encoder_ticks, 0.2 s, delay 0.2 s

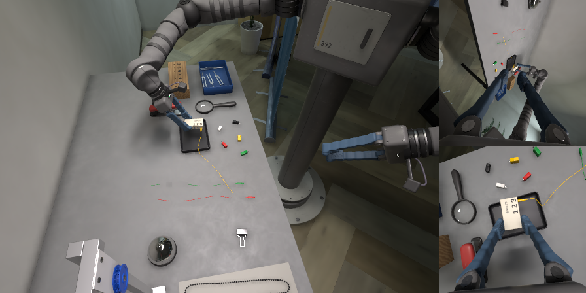R joints 71 60 -81 78 -108 111 -147, 490 -380 76, -28 37 -89, 79 61 0, 38. L joints 56 65 -54 123 119 -56 92, 480 120 257, 24 -81 -54, 39 -43 81, 22. Camera 950 106 756, -50 -36 -78, -58 82 0
2856,2734,1130,2941,824,3307,372,38,2686,2789,1433,3448,3406,1410,3090,22

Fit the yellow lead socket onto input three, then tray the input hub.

2832,2730,1131,2934,829,3276,375,0,2687,2789,1432,3449,3406,1409,3090,22
